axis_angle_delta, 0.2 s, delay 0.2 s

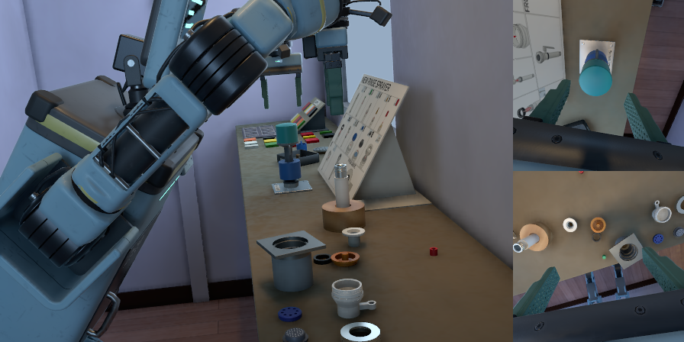R 495 -61 284, 0 0 -100, 0 -100 0, 110. L 389 475 229, -1 1 -100, -100 4 1, 72. Base. Camera 448 -1072 412, -9 97 -22, 99 7 -10

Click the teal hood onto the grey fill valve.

right position: 0.0 0.0 0.0
left position: -1.1 -1.3 2.0
